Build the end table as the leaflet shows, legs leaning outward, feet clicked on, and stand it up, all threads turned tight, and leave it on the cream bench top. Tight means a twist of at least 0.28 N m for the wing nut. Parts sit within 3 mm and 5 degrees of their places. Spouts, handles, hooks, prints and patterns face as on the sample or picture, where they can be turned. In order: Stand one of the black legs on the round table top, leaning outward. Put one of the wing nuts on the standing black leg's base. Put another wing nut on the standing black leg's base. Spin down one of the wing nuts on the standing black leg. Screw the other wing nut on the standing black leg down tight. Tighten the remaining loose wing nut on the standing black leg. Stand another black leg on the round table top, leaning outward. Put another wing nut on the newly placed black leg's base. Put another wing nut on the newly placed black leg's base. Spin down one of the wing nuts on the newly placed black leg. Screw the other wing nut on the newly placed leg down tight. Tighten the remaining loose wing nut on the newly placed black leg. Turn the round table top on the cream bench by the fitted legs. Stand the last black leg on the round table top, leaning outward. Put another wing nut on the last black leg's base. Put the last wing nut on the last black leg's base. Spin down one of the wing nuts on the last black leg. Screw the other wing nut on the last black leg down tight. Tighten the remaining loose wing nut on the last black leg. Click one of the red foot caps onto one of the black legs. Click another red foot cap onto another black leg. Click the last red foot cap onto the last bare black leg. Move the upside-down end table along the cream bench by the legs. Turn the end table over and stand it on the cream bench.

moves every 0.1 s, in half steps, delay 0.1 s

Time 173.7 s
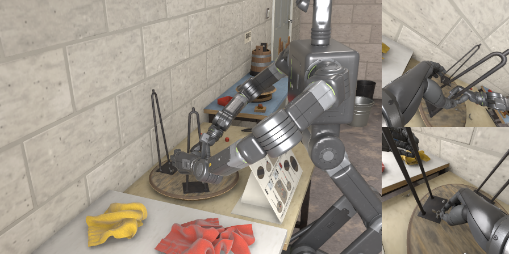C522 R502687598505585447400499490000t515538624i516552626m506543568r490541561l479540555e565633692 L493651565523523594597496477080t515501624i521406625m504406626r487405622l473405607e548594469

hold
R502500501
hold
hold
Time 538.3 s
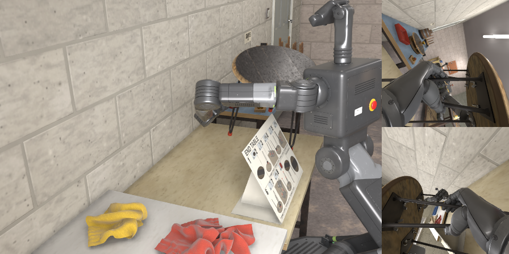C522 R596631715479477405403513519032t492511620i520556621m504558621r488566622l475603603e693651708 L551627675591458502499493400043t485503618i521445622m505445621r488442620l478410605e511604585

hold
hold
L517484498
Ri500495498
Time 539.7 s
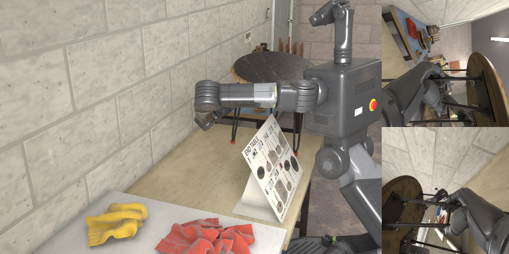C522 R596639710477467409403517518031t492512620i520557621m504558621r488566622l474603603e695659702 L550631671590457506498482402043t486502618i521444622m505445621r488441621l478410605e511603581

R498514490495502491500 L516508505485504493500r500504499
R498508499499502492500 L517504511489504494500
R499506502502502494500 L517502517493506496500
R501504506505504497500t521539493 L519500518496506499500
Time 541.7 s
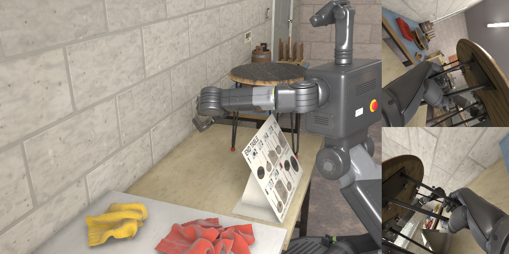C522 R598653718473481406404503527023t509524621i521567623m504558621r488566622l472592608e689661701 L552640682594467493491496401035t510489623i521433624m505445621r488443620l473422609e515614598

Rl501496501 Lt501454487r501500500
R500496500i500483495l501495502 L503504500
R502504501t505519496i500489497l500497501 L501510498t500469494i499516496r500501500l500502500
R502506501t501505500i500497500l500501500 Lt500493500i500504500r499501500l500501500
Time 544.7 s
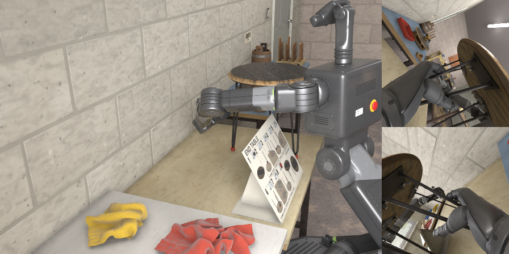C522 R598654719472482406404503528092t515493624i521600625m504600626r488601622l472600604e689661701 L551642682594466493491496400092t515507624i521400626m504400626r488399622l472399604e515615599

R512472539 L453516500
R516466550 L440520500
R522458562 L426522489502498501500
R530454571500502500500 L420518471504494501500
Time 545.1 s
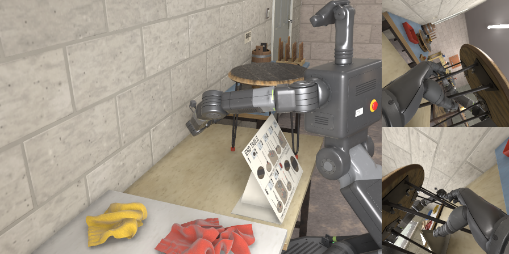C522 R601648729472483406404503528092t515493624i521600625m504600626r488601622l472600604e686656706 L539646682594467494492496400092t515507624i521400626m504400626r488399622l472399604e517619601

R545452568500506500500e504458529 L433506440507488501500e489506460
R561456558502512501500 L449496414510482500500e475486423
R576462546502516501500 L463488397513480500500e470476401
R584466540500518500500 L468486394513478500500e475480394
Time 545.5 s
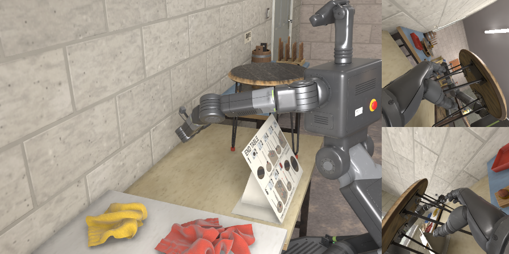C522 R613640740465483408407502535092t515493624i521600625m504600626r488601622l472600604e691650710 L529646666594467503504503400092t515507624i521400626m504400626r488399622l472399604e513618589

R585466541500518500500e556490494 L467486395513478500500
R584466543500518500500e548492492 L467486398513480500500
R581470540500516500500 L467490401513482500500
R575472535500516500500 L471490409512484502500e505502411
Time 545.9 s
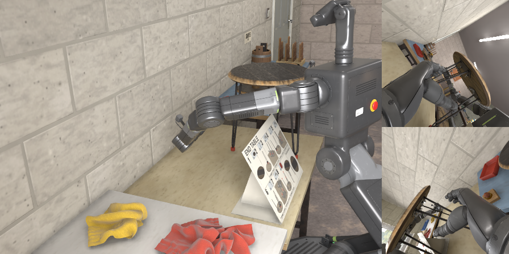C522 R626635748455483412411503545092t515493624i521600625m504600626r488601622l472600604e701648708 L523644650594467512516510402092t515507624i521400626m504400626r488399622l472399604e511615569

R562474528500514500500 L475490423510484500500
R549478522500510500500e522492495 L481490441507488501500
R527488512 L489494466
R512494504 L496496486503498500500
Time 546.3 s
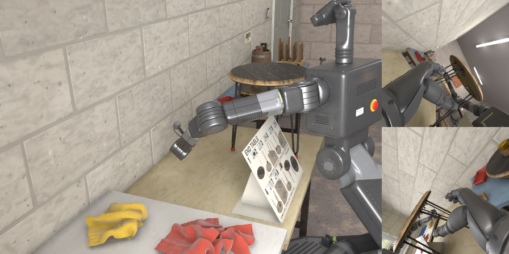C522 R636631753449483416414503551092t515493624i521600625m504600626r488601622l472600604e706646708 L519643638593467518524515404092t515507624i521400626m504400626r488399622l472399604e512616557

hold
hold
hold
hold
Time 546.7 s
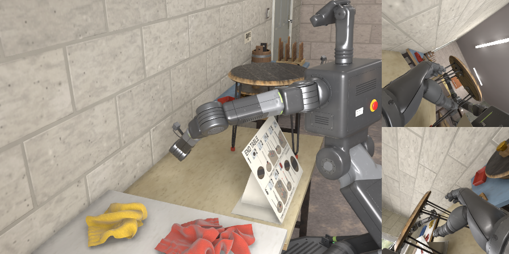C522 R636631753449483416414503551092t515493624i521600625m504600626r488601622l472600604e706646708 L519643638592466518524515404092t515507624i521400626m504400626r488399622l472399604e512616557

hold
hold
hold
hold
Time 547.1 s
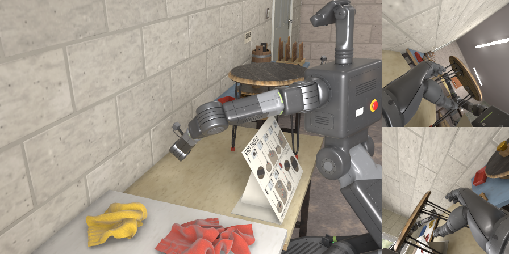C522 R636631753449483416414503551092t515493624i521600625m504600626r488601622l472600604e706646708 L519643638592466518524515404092t515507624i521400626m504400626r488399622l472399604e512616557

hold
hold
hold
hold
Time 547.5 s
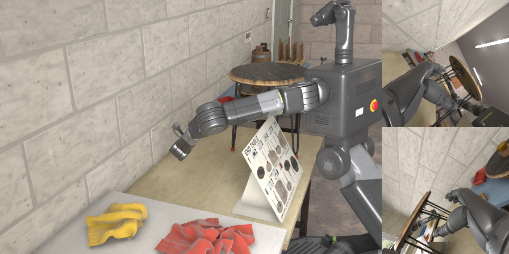C522 R636631753449483416414503551092t515493624i521600625m504600626r488601622l472600604e706646708 L519643638592466518524515404092t515507624i521400626m504400626r488399622l472399604e512616557

done
